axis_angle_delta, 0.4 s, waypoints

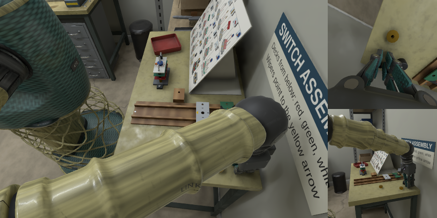R 804 -371 24, 16 2 -99, -12 99 0, 11. Camera 643 -550 521, -11 59 -80, 99 7 -8

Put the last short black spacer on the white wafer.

position: -10.3 3.9 8.7; gripper: 0.8
